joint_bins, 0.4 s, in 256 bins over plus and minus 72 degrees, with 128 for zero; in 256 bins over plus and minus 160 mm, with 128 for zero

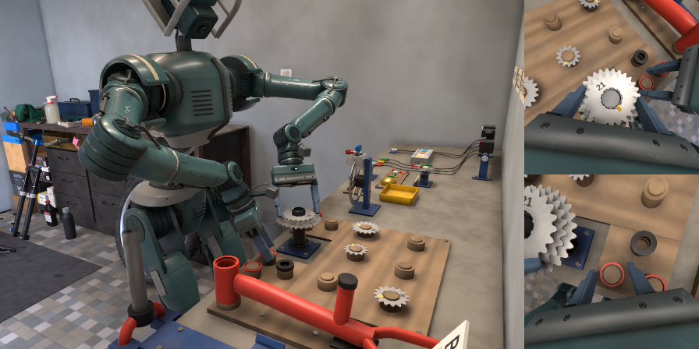R joints 75 48 -118 129 -151 58 74, 356 -128 35, 39 22 -90, 48 -88 -1, 55. L joints 84 27 -112 122 -141 53 64, 383 -17 100, 36 -43 -83, -77 -64 0, 87. Torso joints 440. Base. Camera 777 -834 469, -50 82 -28, 86 51 -3

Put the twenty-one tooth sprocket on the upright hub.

127 128 128 128 126 128 129 88 128 128 128 128 127 128 128 226 128 128 128 128
